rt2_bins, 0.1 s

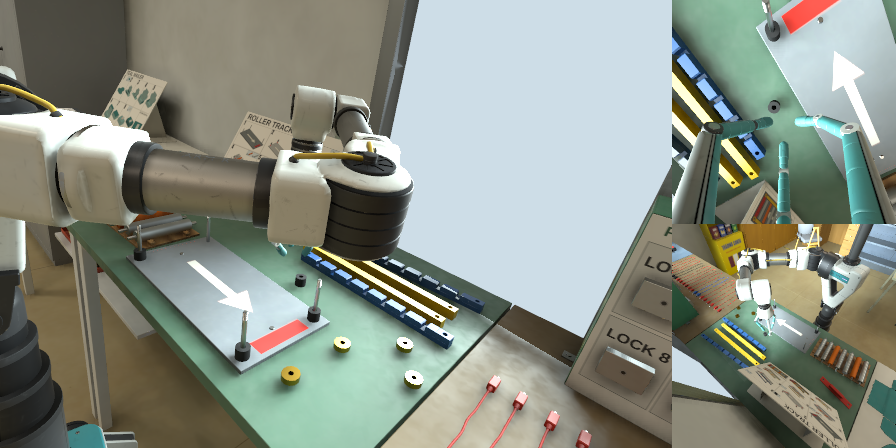R 509 -123 78, 0 1 -100, -61 79 0, 40, tips 0 -26 199, 23 13 200, -23 13 199. Base. Camera 78 -716 453, 62 68 -38, 77 -62 16

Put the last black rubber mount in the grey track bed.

0 130 123 125 128 128 128 197 128 128 128 128 128 128 128 128 128 128 128 128
